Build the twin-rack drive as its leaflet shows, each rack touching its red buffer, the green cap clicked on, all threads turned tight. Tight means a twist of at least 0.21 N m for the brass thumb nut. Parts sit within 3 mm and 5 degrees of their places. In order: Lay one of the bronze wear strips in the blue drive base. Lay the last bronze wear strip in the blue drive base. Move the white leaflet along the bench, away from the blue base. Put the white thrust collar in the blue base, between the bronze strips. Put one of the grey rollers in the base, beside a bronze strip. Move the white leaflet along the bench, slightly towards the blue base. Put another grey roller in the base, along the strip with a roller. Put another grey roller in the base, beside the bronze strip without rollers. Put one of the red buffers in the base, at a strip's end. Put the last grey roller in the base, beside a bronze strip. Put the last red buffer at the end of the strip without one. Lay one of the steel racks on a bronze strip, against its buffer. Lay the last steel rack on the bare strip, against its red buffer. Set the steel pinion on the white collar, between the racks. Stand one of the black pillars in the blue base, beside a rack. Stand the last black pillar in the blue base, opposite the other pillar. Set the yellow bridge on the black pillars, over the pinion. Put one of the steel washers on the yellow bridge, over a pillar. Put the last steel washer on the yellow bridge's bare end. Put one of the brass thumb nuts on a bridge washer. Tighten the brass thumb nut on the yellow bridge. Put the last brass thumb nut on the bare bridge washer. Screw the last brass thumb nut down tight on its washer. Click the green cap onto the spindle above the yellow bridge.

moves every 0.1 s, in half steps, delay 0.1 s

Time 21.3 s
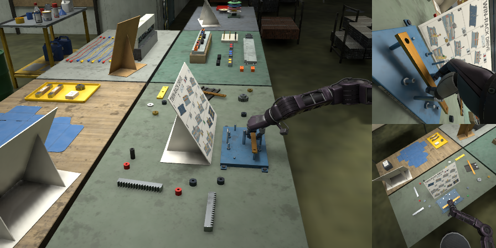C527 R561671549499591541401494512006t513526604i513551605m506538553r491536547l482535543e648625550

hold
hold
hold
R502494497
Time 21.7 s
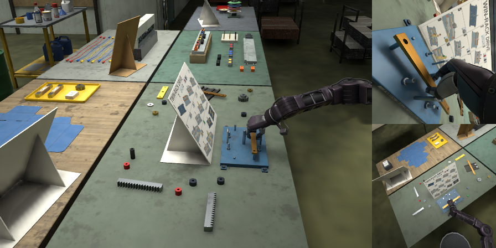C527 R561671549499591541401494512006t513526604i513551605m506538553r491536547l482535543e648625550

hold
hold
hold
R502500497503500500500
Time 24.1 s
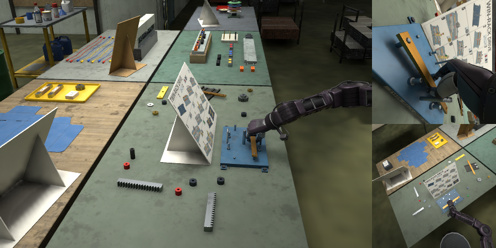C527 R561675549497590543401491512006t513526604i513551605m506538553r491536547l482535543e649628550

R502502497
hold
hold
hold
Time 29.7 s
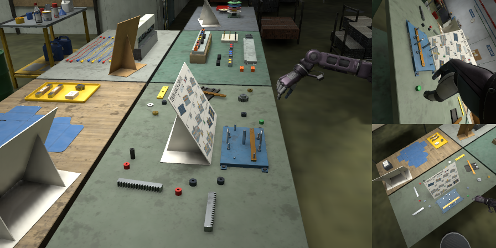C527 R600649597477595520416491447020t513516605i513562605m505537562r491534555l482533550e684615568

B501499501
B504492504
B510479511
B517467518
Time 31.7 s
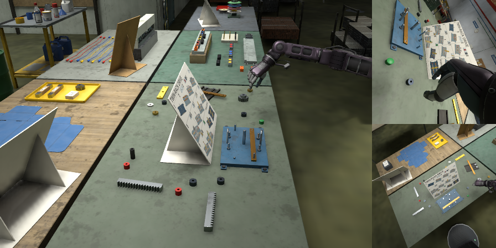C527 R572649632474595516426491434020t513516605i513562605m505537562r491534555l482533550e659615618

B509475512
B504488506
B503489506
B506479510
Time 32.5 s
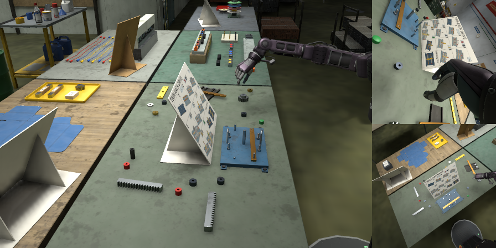C527 R559650648473595514431491428020t513516605i513562605m505537562r491534555l482533550e648615639

B503487506
B502492504
B503484508
B505470514
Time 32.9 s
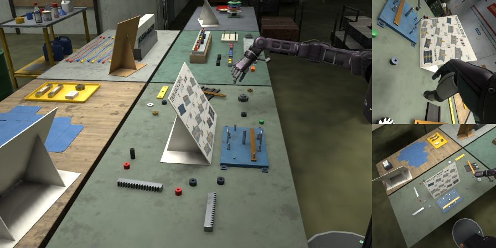C527 R557648648472595514433491427020t513516605i513562605m505537562r491534555l482533550e646615645

B507459519
B509452522
B509448524
B509450524
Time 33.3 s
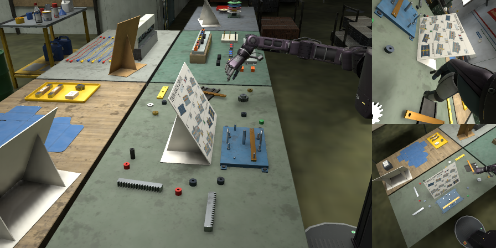C527 R550649660472595512436491423020t513516605i513562605m505537562r491534555l482533550e640615656

B508454522
B507463518
B505473513
B503486507
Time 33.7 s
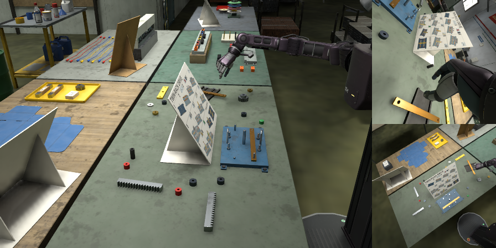C527 R541649669471595510441491420020t513516605i513562605m505537562r491534555l482533550e631615672

B501492503
B500488505
B501476511
B502464516
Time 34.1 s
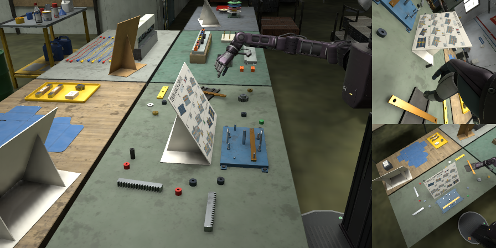C527 R539648671471595510443491418020t513516605i513562605m505537562r491534555l482533550e627615679

B502455520
B502449523
B502447524
B502450522
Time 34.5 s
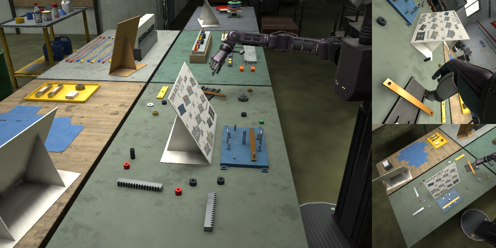C527 R531649684471595508448491415020t513516605i513562605m505537562r491534555l482533550e620615696

B502456519
B502465516
B501476511
B501488505
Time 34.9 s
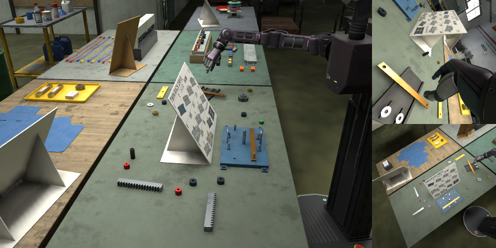C527 R526649691470595506452491413020t513516605i513562605m505537562r491534555l482533550e614615706

hold
hold
hold
hold
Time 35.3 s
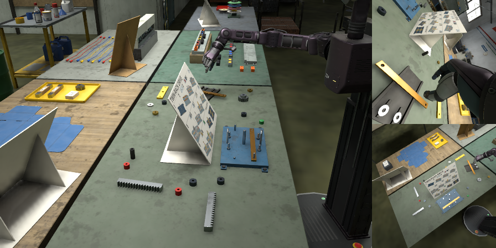C527 R525649691470595507453491412020t513516605i513562605m505537562r491534555l482533550e613615709

hold
R501506498e500508500
R502520497e500522500
R502534497e500538500
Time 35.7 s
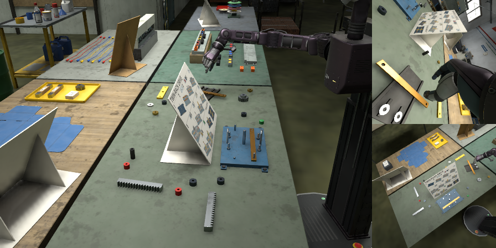C527 R525651692470595506453491412020t513516605i513562605m505537562r491534555l482533550e613616709

R501536498e498540499
R501528498e500530500
hold
hold
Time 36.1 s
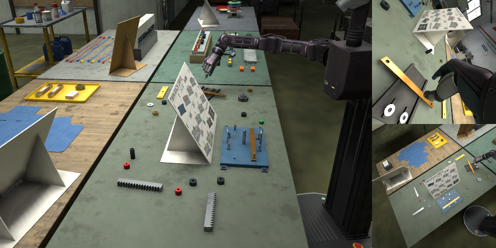C527 R525657692470595506453491412020t513516605i513562605m505537562r491534555l482533550e613622709

hold
hold
hold
R501512496
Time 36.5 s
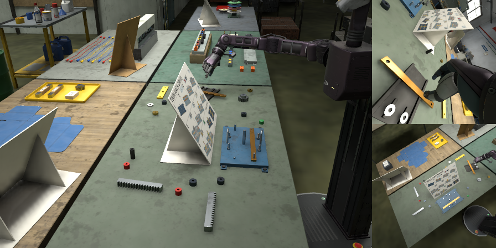C527 R525657692470595506453491412020t513516605i513562605m505537562r491534555l482533550e613622709

R499528492
R496552486
R495566483
R496562486
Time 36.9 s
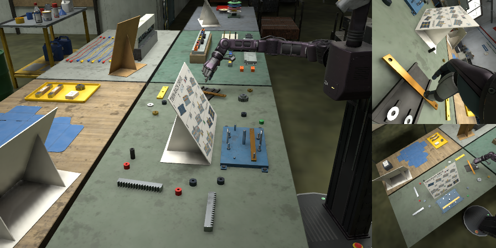C527 R524666690470595506453491412020t513516605i513562605m505537562r491534555l482533550e612626707

R497542490
R499520494
hold
R502500497
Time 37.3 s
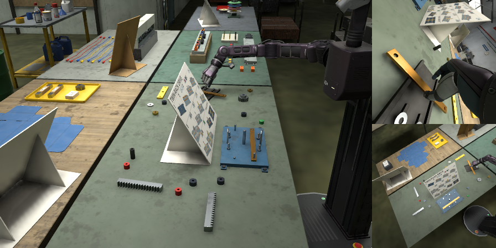C527 R523672689470595506453491412020t513516605i513562605m505537562r491534555l482533550e611629706

hold
hold
R500506497500498500500
R497514498
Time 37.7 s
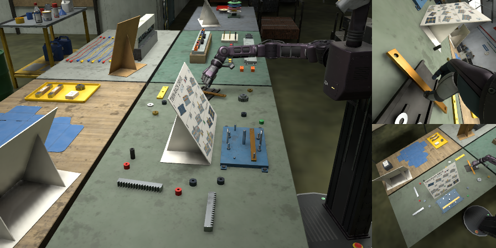C527 R523672689470595506453491412020t513516605i513562605m505537562r491534555l482533550e611629706

R493526499
R490532500502498501500
R493530499
R494522498
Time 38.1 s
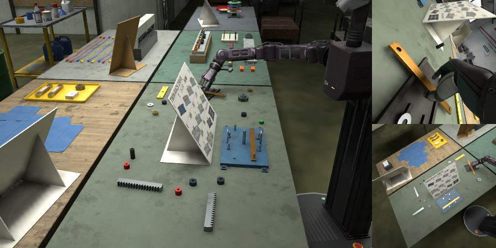C527 R522678689470595506454491412020t513516605i513562605m505537562r491534555l482533550e609631704

R497510500
R501504498
hold
Rt500505500i500495500
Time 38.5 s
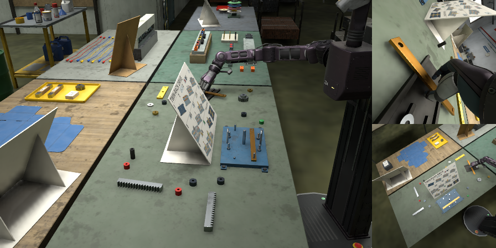C527 R521680689470595506454491411020t512517605i513562605m505537562r491534555l482533550e608632702

Rt500505500
Rt500506500i500494500
Rt501506500i500494500
Rt501506500i500494500
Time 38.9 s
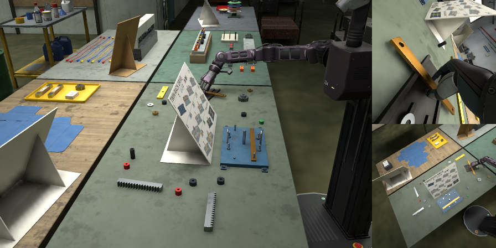C527 R521680689470595506454491412012t512521605i513556606m505537562r491534555l482533550e608632703

Rt501505500i501494500
Rt500502500i500497500
Rt502513496i502487496m500500499r500500499l500500499
Rt503525490i504476489m500500497r500500497l500500498
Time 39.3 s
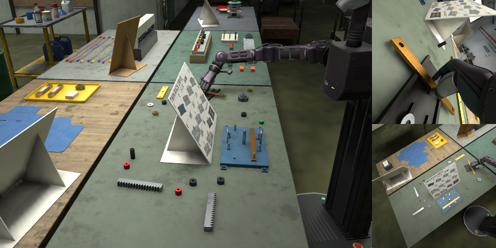C527 R521680689470595506454491412007t512525605i513552606m505537562r491534555l482533550e608632703

Rt504528487i505473486
Rt502520493i503481492m500500497l501500498
Rt502515495i502486494m500500497r500500498l501500498
Rr500500498
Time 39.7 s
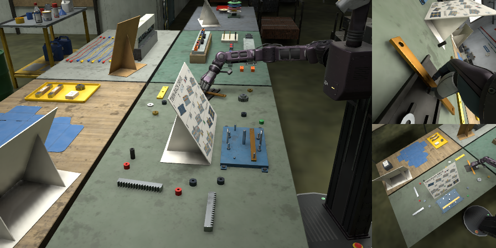C527 R521680689470595506454491412006t512525605i514551605m505537558r492534552l483533547e608632703

Rm500500497r500500498l500500498
Rt502515495i501486495r500500498l500500498
hold
R501490498m500500498r500501498l500500498
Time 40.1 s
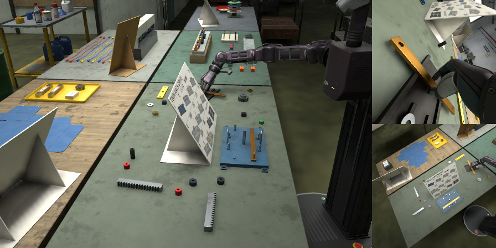C527 R521680689470595506454491412006t512526604i513552605m505537555r492533550l482533545e608633703

R501478498
R501450498500500500500t502516495i503484494m500501498l500501499
R504418495t502519493i503481492r500501499
R510396485t502523491i504478490e506450518
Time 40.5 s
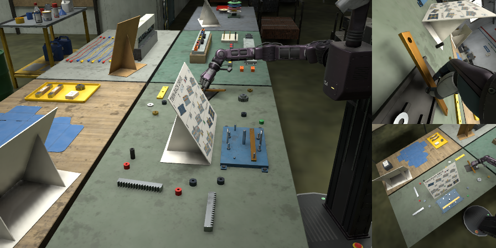C527 R521674689470595506454491412006t513526604i513552605m505537553r492534548l482534543e608631703

R519392469t502526489i505476488l500501499e515452522
R533408445t502528487i505473487r500501499
R547436418500502503500t503531485i506471484
R559466396502502504500
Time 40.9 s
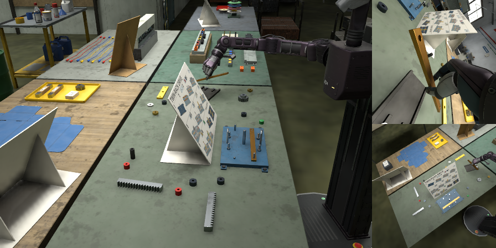C527 R526654679469595507454492412006t513526604i513551605m505538553r492536547l482535543e613622709

R568486385502500504500
R570494379
R570498379500500503500
R568498378500500503500e491498493
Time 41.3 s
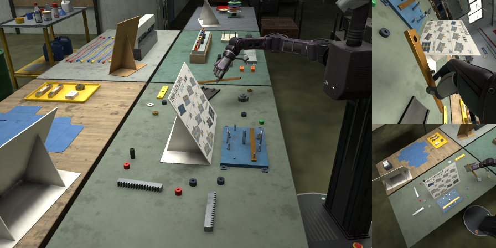C527 R539653657467594509453492412006t513526604i513551605m505538553r492536547l482535542e616621712

R569498376500500503500e480494487
R569498376500500503500e467502474
R571498378500500503500e457508464
R571496378500500503500e447508451
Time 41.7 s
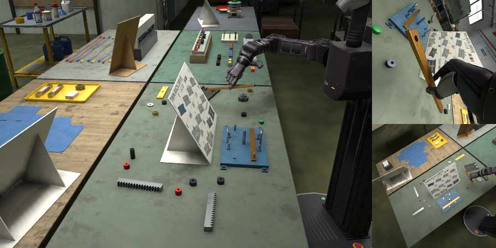C527 R553653633465593510453492412006t513526604i513551605m505538553r492536547l482535542e610621707

R570498379500500503500
R568498378500500503500
R568498378500500503500e429490409
R571498378e430458391
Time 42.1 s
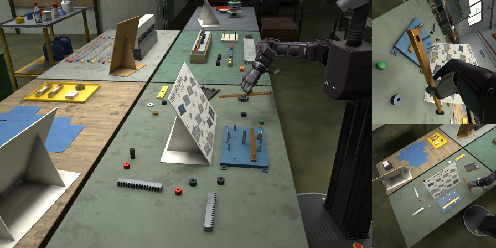C527 R566653609463592510453491412006t513526604i513551605m505538553r492536547l482535542e597623691

R570494379502502504500
R569496384
R562498396500500503500
R547498418502500501500e483370392
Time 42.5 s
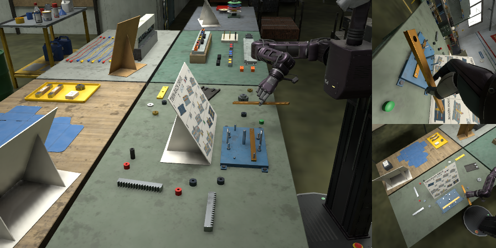C527 R579653586461592511453491412006t513526604i513551605m505538553r492536547l482535542e586617667

R535496443e498364419
R521496470502502501500e506420451
Re502482481
R502498497
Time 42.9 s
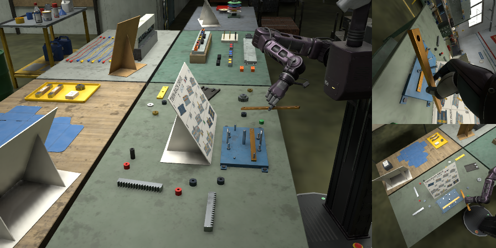C527 R583653579460591512453491412006t513526604i513551605m505538553r492536547l482535542e586600656

hold
hold
hold
hold
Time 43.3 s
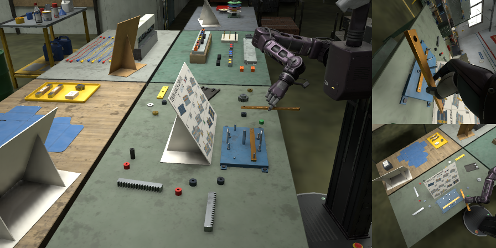C527 R583653579461591512453491412006t513526604i513551605m505538553r492536547l482535542e586600655

R503492500
R503480500t502530486i506470484e500480500
R503462500e500462500
R502448497e501448498
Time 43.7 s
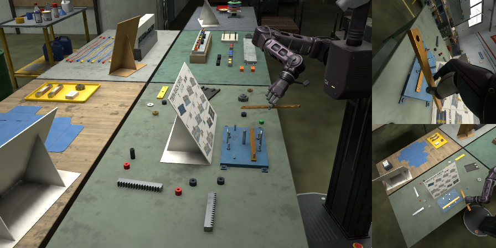C527 R583649579461591512453491412006t512526604i513551605m505538553r492536547l482535542e586596655

R502444497e503448500
R502446497e502452501
R503454500e500456500
R503470500e497466498
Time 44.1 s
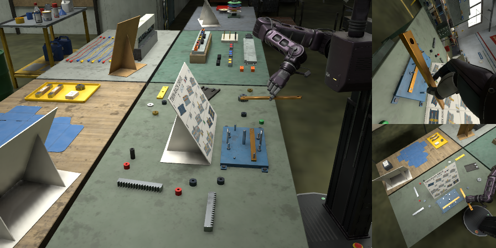C527 R583640579461591512453491412005t511527604i514551605m505538553r492536547l482535542e586588655

hold
hold
Rt506530486
hold
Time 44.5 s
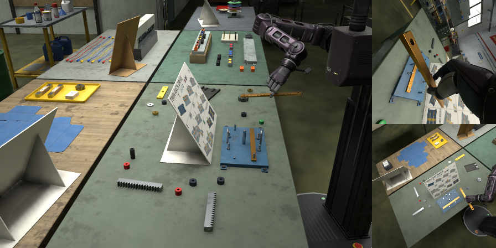C527 R583638579461591512453491412005t510527604i514551605m505538553r492536547l482535542e586584655

hold
hold
B501499508
B503498524
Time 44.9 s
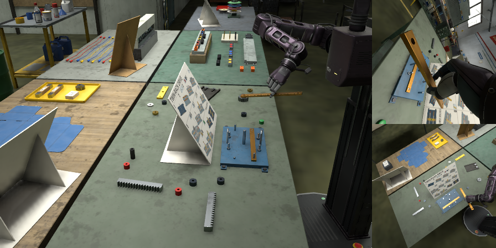C527 R583638578461591512453491412005t511527604i514551605m505538553r492536547l482535542e585584655

B505497542
Rt506530485 B507497554
B508497559
B507497554
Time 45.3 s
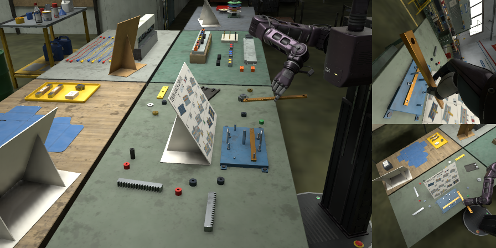C527 R586638565459591506466491406005t511527604i514551605m505538553r492536547l482535542e577584641

B505497540
B502498521
B501499513
B502498522
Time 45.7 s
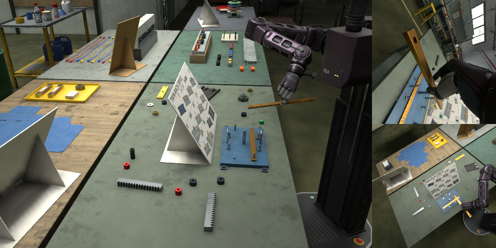C527 R589638558459591503474491404006t512527604i514551605m505538553r492536547l482535542e573584633

B505496540
B506495553
B507495557
Rt506530485 B506495552
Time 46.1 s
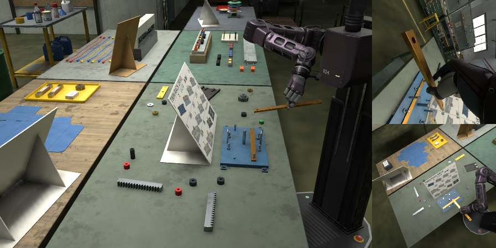C527 R594638547459591497488491401006t512527604i514551605m505538553r492536547l482535542e569584619

B505496539
B502498520
B501499514
B502498523
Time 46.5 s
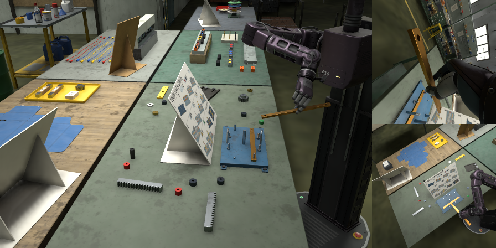C527 R598638541459591494496491400006t515527604i513552605m505538553r492536547l482535542e567584610

B504495541
B505494554
B505493559
Rt501530486 B504494553
